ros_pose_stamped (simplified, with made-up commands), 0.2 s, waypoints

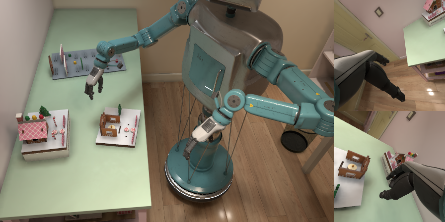R 528 -314 149, 5 1 -100, 95 31 5, 32, tips 15 19 126, 20 78 128, 4 55 117. L 412 294 313, 0 0 -100, -100 0 0, 96, tips 15 12 123, 21 -106 124, 4 -106 125. Base. Camera 907 698 1162, -43 -52 -73, -81 59 6
right_pose: {position: {x: 0.5283, y: -0.3141, z: 0.1488}, orientation: {x: 0.587, y: 0.809, z: 0.016, w: 0.017}}
right_gripper: {position: 0.0323}
right_thumb: {thumb_x: 0.0146, thumb_y: 0.0190, thumb_z: 0.1264}
right_index: {index_x: 0.0198, index_y: 0.0780, index_z: 0.1280}
right_middle: {middle_x: 0.0045, middle_y: 0.0547, middle_z: 0.1173}
left_pose: {position: {x: 0.4117, y: 0.2938, z: 0.3131}, orientation: {x: 0.707, y: -0.707, z: 0.001, w: 0.000}}
left_gripper: {position: 0.0960}
left_thumb: {thumb_x: 0.0151, thumb_y: 0.0120, thumb_z: 0.1231}
left_index: {index_x: 0.0212, index_y: -0.1057, index_z: 0.1242}
left_middle: {middle_x: 0.0041, middle_y: -0.1062, middle_z: 0.1253}
base: {forward: 0.0000, left: 0.0000, turn_left: 0.000}

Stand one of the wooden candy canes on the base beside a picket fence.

right_gripper: {position: 0.0678}
right_thumb: {thumb_x: 0.0156, thumb_y: -0.0120, thumb_z: 0.1234}
right_index: {index_x: 0.0158, index_y: 0.1060, index_z: 0.1240}
right_middle: {middle_x: 0.0065, middle_y: 0.0426, middle_z: 0.0793}
base: {forward: -0.0002, left: -0.0002, turn_left: 0.000}
